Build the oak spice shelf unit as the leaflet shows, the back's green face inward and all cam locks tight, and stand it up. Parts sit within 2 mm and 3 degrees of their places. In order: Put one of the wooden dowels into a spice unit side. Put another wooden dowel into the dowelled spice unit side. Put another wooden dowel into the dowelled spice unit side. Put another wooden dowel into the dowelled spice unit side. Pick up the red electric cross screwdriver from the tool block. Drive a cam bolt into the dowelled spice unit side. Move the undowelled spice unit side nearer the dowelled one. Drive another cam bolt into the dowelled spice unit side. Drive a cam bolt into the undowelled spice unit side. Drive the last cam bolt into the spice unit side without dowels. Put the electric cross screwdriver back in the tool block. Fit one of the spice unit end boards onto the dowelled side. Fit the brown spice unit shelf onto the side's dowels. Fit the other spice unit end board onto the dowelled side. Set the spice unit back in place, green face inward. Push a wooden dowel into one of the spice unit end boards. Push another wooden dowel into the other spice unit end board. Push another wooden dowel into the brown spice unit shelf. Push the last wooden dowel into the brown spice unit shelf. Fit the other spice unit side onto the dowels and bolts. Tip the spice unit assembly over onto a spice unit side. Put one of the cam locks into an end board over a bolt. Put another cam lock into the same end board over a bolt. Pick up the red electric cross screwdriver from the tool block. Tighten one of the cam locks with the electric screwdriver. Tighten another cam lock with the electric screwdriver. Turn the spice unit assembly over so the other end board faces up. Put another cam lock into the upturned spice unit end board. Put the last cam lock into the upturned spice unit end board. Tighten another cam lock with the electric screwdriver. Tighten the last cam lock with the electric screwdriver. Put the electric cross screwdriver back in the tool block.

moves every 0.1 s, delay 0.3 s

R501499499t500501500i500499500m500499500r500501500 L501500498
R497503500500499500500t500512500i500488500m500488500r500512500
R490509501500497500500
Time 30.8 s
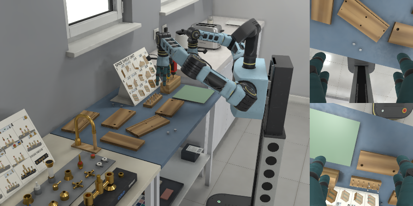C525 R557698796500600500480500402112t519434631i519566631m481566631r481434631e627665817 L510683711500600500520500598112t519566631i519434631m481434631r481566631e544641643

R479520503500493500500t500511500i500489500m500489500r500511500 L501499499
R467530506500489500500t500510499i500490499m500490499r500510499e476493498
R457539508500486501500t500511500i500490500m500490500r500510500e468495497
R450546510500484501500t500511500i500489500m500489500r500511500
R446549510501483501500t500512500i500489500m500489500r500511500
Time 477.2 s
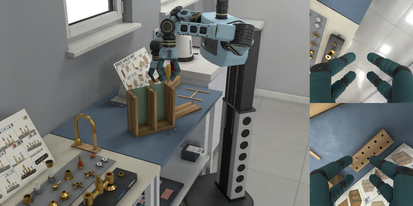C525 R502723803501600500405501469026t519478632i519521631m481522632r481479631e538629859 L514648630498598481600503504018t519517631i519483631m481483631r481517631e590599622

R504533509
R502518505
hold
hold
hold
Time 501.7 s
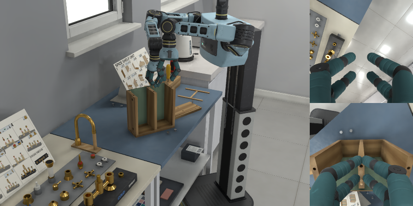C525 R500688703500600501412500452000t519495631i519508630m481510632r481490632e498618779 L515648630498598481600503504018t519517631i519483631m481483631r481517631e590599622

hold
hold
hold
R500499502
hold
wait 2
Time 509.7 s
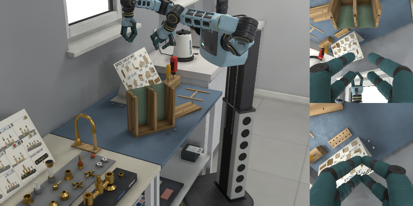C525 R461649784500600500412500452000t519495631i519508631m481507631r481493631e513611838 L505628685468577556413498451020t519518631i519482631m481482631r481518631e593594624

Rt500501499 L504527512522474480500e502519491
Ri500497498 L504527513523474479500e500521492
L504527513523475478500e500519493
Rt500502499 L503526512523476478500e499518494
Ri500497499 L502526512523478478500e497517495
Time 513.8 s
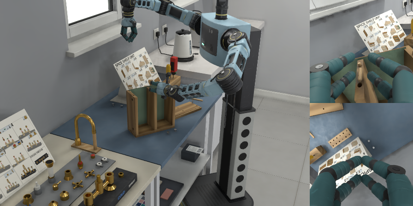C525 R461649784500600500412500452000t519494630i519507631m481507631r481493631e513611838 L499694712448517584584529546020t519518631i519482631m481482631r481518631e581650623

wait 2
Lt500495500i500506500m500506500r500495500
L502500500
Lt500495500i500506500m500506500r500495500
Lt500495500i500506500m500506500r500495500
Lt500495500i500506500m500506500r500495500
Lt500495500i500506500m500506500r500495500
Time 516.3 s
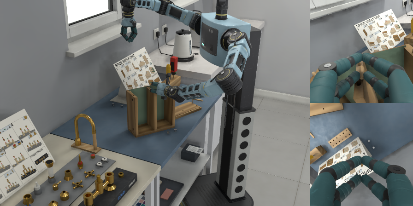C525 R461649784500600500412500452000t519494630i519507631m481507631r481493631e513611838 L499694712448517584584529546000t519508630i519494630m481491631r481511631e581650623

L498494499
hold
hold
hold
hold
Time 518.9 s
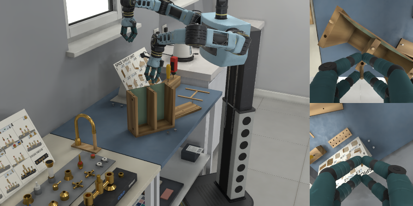C525 R461649785500600500412500452000t519494630i519508630m481507631r481493631e513611838 L494684711486599499546507589000t519508630i519494631m481491631r481511631e546607649

L499509498498492490500
L501512498499496495500
L502514498
L502515498
L501515499e499505503
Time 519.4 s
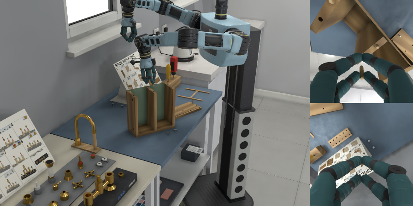C525 R461649785500600500412500452000t519494630i519508630m481507631r481493631e513611839 L493686710517598495528500596000t519508630i519494631m481491631r481511631e539614661

L501510499
L501505500
hold
hold
hold
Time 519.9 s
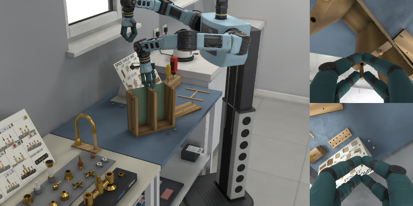C525 R461649785500600500412500452000t519494630i519508630m481507631r481493631e513611838 L493692709518598495527500596000t519508630i519494631m481491631r481511631e538617662

hold
hold
L501499498
hold
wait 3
L502501500
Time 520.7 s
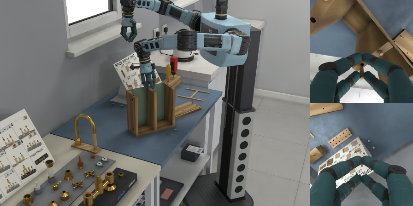C525 R461649785500600500412500452000t519494630i519508630m481507631r481493631e513611838 L493692709518598495527500596000t519508630i519494631m481491631r481511631e538616662

L503502500
L503503501
L503503501
hold
Ri500496498
hold
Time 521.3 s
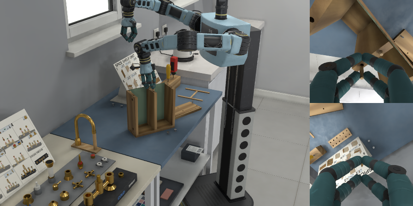C525 R461649785500600500412500452000t519494630i519508630m481507631r481493631e513611838 L493693709518598495527500596000t519508630i519494631m481491631r481511631e538617662

hold
Ri500496499 L501500499
hold
hold
L501500499
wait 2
L502500499
L502501499
L502502499
L502502499
L502502499
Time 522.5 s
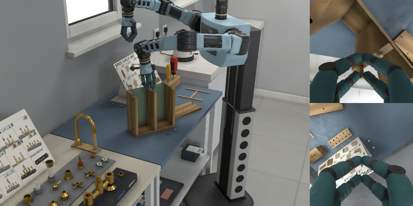C525 R461649785500600500412500452000t519494630i519507630m481507631r481493631e513611838 L493694709518598495527500596000t519508630i519494631m481491631r481511631e538617663

Ri500497498 L502502499
hold
hold
Ri500497499
hold
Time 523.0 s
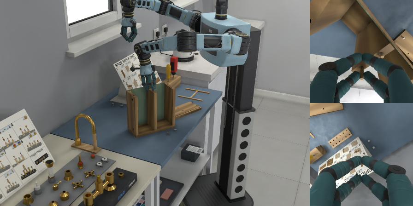C525 R461649785500600500412500452000t519494630i519507630m481507631r481493631e513611838 L493695709518598495527500596000t519508630i519494631m481491631r481511631e538618662

hold
Lt500499500i500502499m500505498r500496498
Lt500505500i500495500m500498499r500501499
Lt500511501i500487501m500491500r500508500
Lt500513500i500485500m500488500r500510500
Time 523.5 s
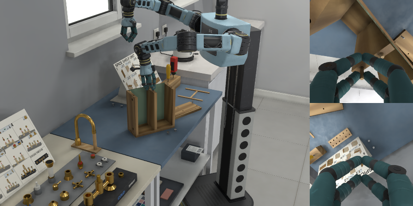C525 R461649785500600500412500452000t519494630i519508630m481507631r481493631e513611838 L493695709518598495527500596000t519508630i519494631m481491631r481511631e538618663

Lm500489500r500509500
Lt500504500i500494500m500494500r500505500
hold
hold
hold
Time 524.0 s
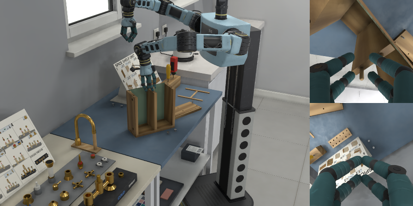C525 R461649785500600500412500452000t519494630i519508630m481507631r481493631e513611838 L493695709518598495527500596024t519521631i519480631m481480631r481520631e538618662

hold
L501497500
L501492500
L501487500
L502486499500501500500
L502488499501504501500
L503492500501507502500
L503495501502510502500
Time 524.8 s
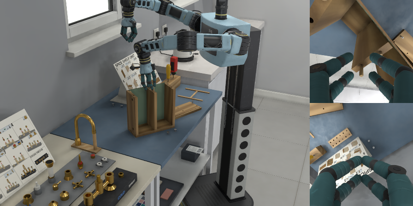C525 R461649785500600500412500452000t519494630i519508630m481507631r481493631e513611838 L493692710518598495527500596026t519521631i519479631m481479631r481521631e538617662

L503498501502512502500
L503498501502512502500
L503499501502512502500
L503499501502512502500
L503499500502512502500
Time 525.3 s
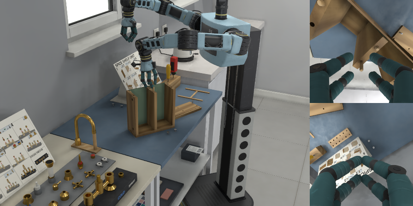C525 R461649785500600500412500452000t519494630i519508630m481507631r481493631e513611838 L493690710515599495539499592026t519521631i519479631m481479631r481521631e539615661

L503499501502512502500
L503498501502513503500e501497498
L503498501502513503500
Ri500496498 L503498501502512502500
Ri500496498 L503498500502512502500
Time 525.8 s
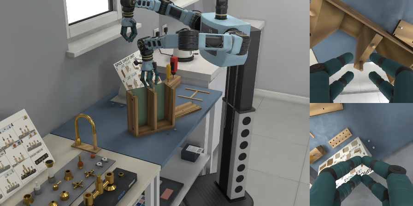C525 R461649785500600500412500452000t519494630i519508630m481507631r481493631e513611838 L494689711511599495554498584026t519521631i519479631m481479631r481521631e539615659

Ri500496499 L503498500502512502500
L503498501502512503500
L503498501502512503500
L503499501502512502500
L503499500501512502500
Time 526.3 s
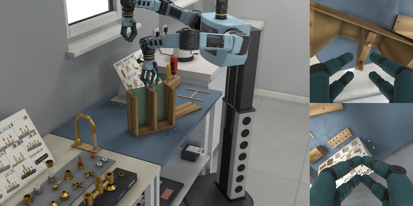C525 R461649785500600500412500452000t519494630i519507630m481507631r481493631e513611839 L494689711507600496569498572026t519521631i519479631m481479631r481521631e540614658

L503499501501512502500
L503498501502512502500
L503498501502512502500
L503499500502511502500e502497497
L502499500501508502500
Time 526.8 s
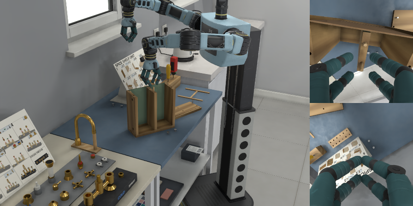C525 R461649785500600500412500452000t519494630i519507631m481507631r481493631e513611838 L495688712503600498581499559026t519521631i519479631m481479631r481521631e541614656

L502499500501505501500
hold
hold
L501500499
hold
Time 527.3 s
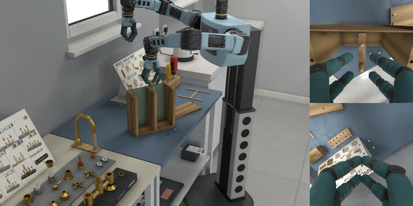C525 R461649785500600500412500452000t519494630i519507631m481507631r481493631e513611838 L495688712500600500588500548026t519521631i519479631m481479631r481521631e542613655

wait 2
L502501499
L502507499
L503516498
L503525497
Ri500497498 L503530497
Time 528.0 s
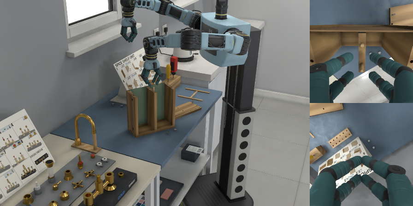C525 R461649785500600500412500452000t519494630i519507631m481507631r481493631e513611839 L495688712500600500588500548026t519521631i519479631m481479631r481521631e542613655

L503533497
L503534497
Ri500497499 L502536498
L502537498
L502532499e497516506
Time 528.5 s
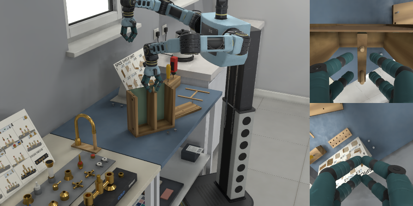C525 R461649785500600500412500452000t519494630i519507630m481507631r481493631e513611838 L496698712501600500588500548026t519521631i519479631m481479631r481521631e541619655

L502524499e497510506
L502517500
L502514499
L502513499
L502515499
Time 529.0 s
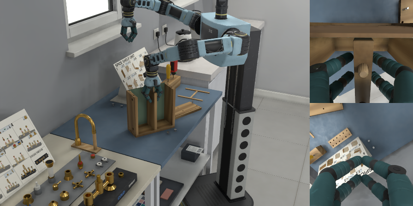C525 R461649785500600500412500452000t519494630i519508630m481507631r481493631e513611839 L496713711501600500588500548026t519521631i519479631m481479631r481521631e539626657

L501517499
L501519499
L501521499
L502522499
L502521499
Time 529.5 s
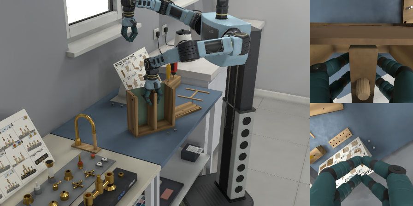C525 R461649785500600500412500452000t519494630i519508630m481507631r481493631e513611838 L496716711500600499588500548026t519521631i519479631m481479631r481521631e539628658

hold
hold
hold
L501510499
L501504499
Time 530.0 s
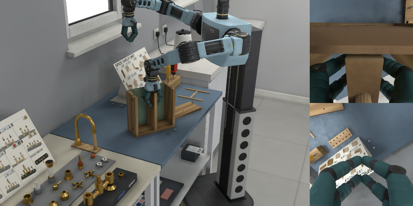C525 R462649785500600500412500452000t519494630i519508630m481507631r481493631e512611838 L496719711500600499588500548026t519521631i519479631m481479631r481521631e539630659

L501494499
L501482499
Re500499500 L502464499e503478492
L503449500e504470492
L504443500
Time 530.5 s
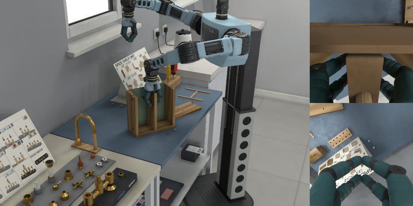C525 R461649785500600500412500452000t519494630i519508630m481507631r481493631e512612838 L496718711501600499588500548026t519521631i519479631m481479631r481521631e539630658

L503446500
L502456499
L501468499
L500482499
hold
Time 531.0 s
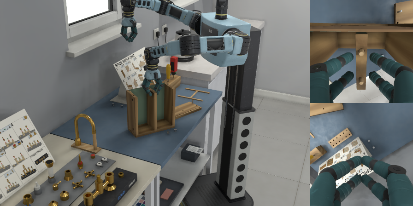C525 R461649785500600500412500452000t519494630i519508630m481507631r481493631e513611839 L496700711499600500588501548026t519521631i519479631m481479631r481521631e541619654

hold
L502499500
hold
hold
R502497499i500496498 L502497499
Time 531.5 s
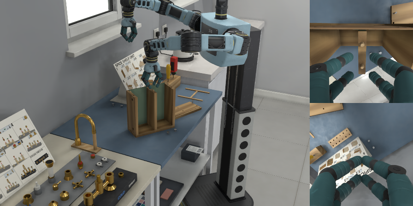C525 R461649785500600500412500452000t519494630i519508630m481507631r481493631e513611838 L496691711500600500588500548026t519521631i519479631m481479631r481521631e542615653

R502491499e499491498 L502491499e500490501
R502481499e499483498 L502481499e500482501
R502473499i500496499e498476498 L502473499e500476501
R502469500e498473498 L502469499e500473501
R502471500e498473498 L502471499e499474501
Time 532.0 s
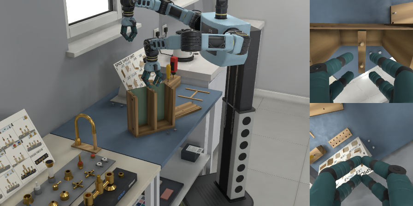C525 R461647785500600500412500452000t519494630i519507630m481507631r481493631e513611838 L496690711500600500588500548026t519521631i519479631m481479631r481521631e542615653

R502476499e499474499 L501477499e499476502
R501485499e499480499 L501485500e498483502
hold
hold
hold
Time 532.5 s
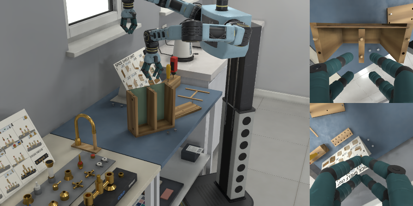C525 R461636785500600500412500452000t519494630i519507631m481507631r481493631e513600838 L496678711500600500588500548026t519521631i519479631m481479631r481521631e542603653

hold
R508505498500503500500i500497498
R514513496500506500500t500493503i500505502m500505502r500495502
R524526494500511500500t500468507i500530506m500530506r500470506
R531537493500515500500t500446502i500553502m500553502r500447502
R539546492500518500500t500451498i500553498m500553498r500447498
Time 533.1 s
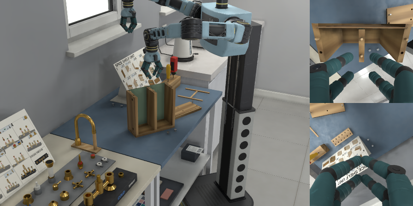C525 R461635784500600500412500453000t519494630i519507630m481507631r481493631e513597839 L496677711500600500588500548026t519521631i519479631m481479631r481521631e542601654

R543551490500521500500t500467494
R545554489500522500500t500486496
R546555489499523499500
R546555489499523499500i500502499m500503499
R546555489499523499500
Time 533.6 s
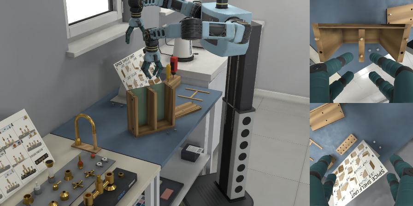C525 R473651782499600500404499473104t519439633i519560633m481559633r481441633e517603845 L496677711500600500588500548026t519521631i519479631m481479631r481521631e542601654

R546555489500522500500e501511502
R547555489499522500500e498511499
R547555489499522500500
R547555489499523500500
R546555489499523500500
